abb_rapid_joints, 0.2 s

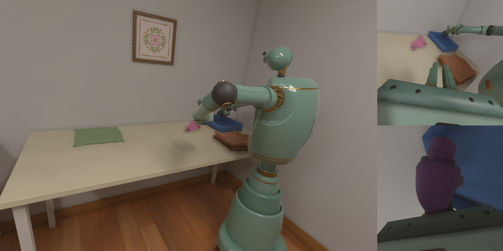R joints 54 67 -70 93 31 -59 -170, 579 -506 131, 72 -38 -58, -51 28 -81, 11. L joints 121 71 -148 123 -153 -30 -115, 398 170 249, 26 -92 -29, -94 -32 15, 13. Torso joints 360. Base. Camera -84 1215 564, 47 -82 -31, -84 -53 11
T_ROB_R: MoveAbsJ [54.1,67.0,-70.0,92.8,30.7,-59.1,-169.7], vmax, fine, tool0;
T_ROB_R: g_MoveTo 10.9;
T_ROB_L: MoveAbsJ [121.3,71.3,-147.7,123.3,-153.0,-29.6,-114.7], vmax, fine, tool0;
T_ROB_L: g_MoveTo 12.6;
Set_torso [360.4];
Set_base [0.0,0.0,0.0];

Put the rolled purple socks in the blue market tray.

T_ROB_R: MoveAbsJ [54.8,64.1,-70.4,86.6,29.7,-55.3,-172.3], vmax, fine, tool0;
T_ROB_R: g_MoveTo 8.1;
